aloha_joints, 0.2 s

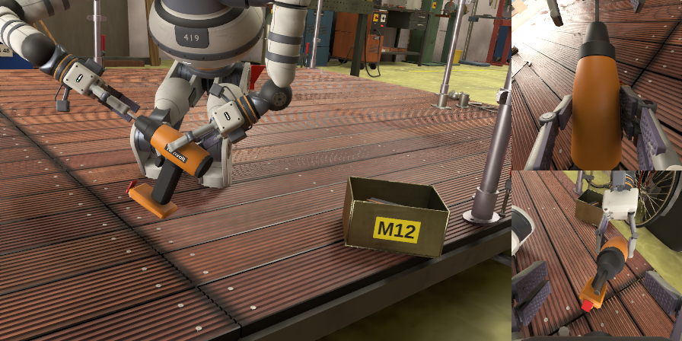R joints 90 51 106 106 117 46 92, 404 -33 260, -10 85 -51, 93 27 26, 120. L joints 145 14 0 110 98 -54 -35, 432 91 205, 25 -80 -54, -92 -3 -39, 60. Torso joints 159. Camera 1411 398 502, -94 -14 -31, -17 98 9
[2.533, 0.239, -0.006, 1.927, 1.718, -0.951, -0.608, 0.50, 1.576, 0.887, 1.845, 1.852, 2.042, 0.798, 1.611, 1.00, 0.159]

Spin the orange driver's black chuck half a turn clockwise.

[2.476, 0.265, 0.039, 1.911, 1.820, -0.980, -0.669, 0.42, 1.507, 1.002, 1.915, 1.920, 2.049, 0.673, 1.484, 1.00, 0.161]
